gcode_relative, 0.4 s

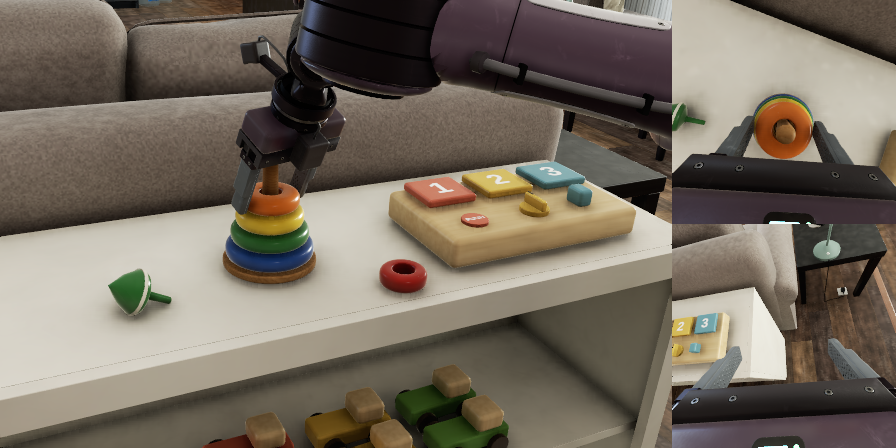R 422 -323 242, 67 10 -73, 2 -99 -13, 110. L 569 418 95, 38 11 -92, 27 -96 0, 74. Camera -239 738 462, 81 -41 -42, -43 -90 5

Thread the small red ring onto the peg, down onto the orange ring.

T2 G91 G1 X0.1 Y0.2 Z5.8 A0.0 B0.0 C0.0 S80.0
